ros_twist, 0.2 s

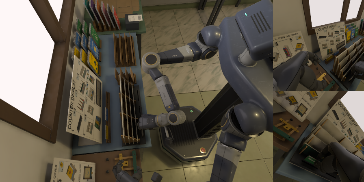R 449 108 843, 19 -10 -98, 97 -11 20, 0, tips 15 41 124, 17 54 125, 6 44 70, -10 40 62, -20 38 56. L 531 308 1002, -13 -55 -83, -93 34 -9, 57, tips 15 -11 124, 24 -82 125, 6 -83 125, -10 -40 66, -22 -39 60. Base. Camera 499 375 1750, -4 -49 -87, -99 10 -1

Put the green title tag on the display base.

right_twist: {linear: {x: -0.002, y: 0.003, z: -0.006}, angular: {x: -0.04, y: 0.19, z: 0.06}}
right_gripper: {position: 0.000}
right_thumb: {thumb_x: 0.000, thumb_y: 0.000, thumb_z: 0.000}
right_index: {index_x: 0.000, index_y: 0.000, index_z: 0.000}
right_middle: {middle_x: 0.000, middle_y: 0.000, middle_z: 0.000}
right_ring: {ring_x: 0.000, ring_y: 0.000, ring_z: 0.000}
right_little: {little_x: 0.000, little_y: 0.000, little_z: 0.000}
left_twist: {linear: {x: 0.000, y: 0.000, z: 0.000}, angular: {x: 0.00, y: 0.00, z: 0.00}}
left_gripper: {position: 0.057}
left_thumb: {thumb_x: 0.000, thumb_y: 0.000, thumb_z: 0.000}
left_index: {index_x: 0.000, index_y: 0.000, index_z: 0.000}
left_middle: {middle_x: 0.000, middle_y: 0.000, middle_z: 0.000}
left_ring: {ring_x: 0.000, ring_y: 0.000, ring_z: 0.000}
left_little: {little_x: 0.000, little_y: 0.000, little_z: 0.000}
cmd_vel: {linear: {x: 0.000, y: 0.000}, angular: {z: 0.00}}
